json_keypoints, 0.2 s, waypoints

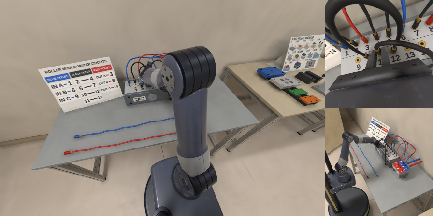R 651 119 951, 71 1 -70, 1 -100 0, 15. Base. Head -11 50. Camera 16 139 1425, 62 -13 -77, -20 -98 0
{"arm": {"points": [565.8, 118.2, 1035.6, 651.1, 136.6, 951.4, 651.4, 101.1, 951.4]}, "base": [0.0, 0.0, 0.000], "head": [-0.199, 0.881]}

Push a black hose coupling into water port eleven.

{"arm": {"points": [565.7, 117.5, 1031.4, 651.1, 128.3, 947.2, 651.2, 108.1, 947.2]}}
